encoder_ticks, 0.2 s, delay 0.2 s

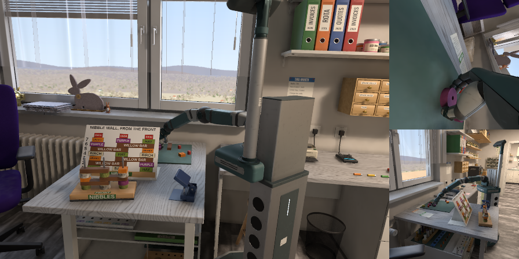R joints -8 83 34 16 -44, 871 105 779, 33 -37 -87, 75 66 0, 43, tips 15 17 124, 24 75 125, 6 75 126. Torso joints 613. Base. Camera -703 925 1341, 79 -57 -23, -58 -81 4
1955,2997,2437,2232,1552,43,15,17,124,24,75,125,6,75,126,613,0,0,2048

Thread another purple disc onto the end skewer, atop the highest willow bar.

1955,2987,2450,2231,1552,26,16,35,121,23,67,124,6,67,124,613,0,0,2048
